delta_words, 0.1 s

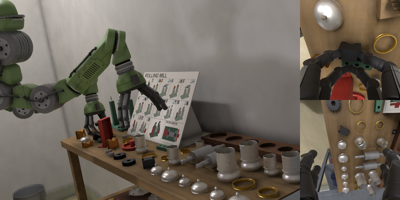R -64 247 1220, 20 98 -5, 84 -14 52, 126, tips 18 -74 147, 18 74 147, -18 74 147, -18 -74 147. L -304 394 1709, 5 97 -23, 82 9 56, 23, tips 19 19 145, 18 -20 145, -18 -6 146, -18 3 146. Base. Camera 430, -3 16 99, 98 17 0

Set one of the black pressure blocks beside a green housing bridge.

R left 1 tipaway 0i500500500m500500500r500500500 L down 6 tipaway 0 close 15t500469483i500544473m500544463r500456461 B500500500
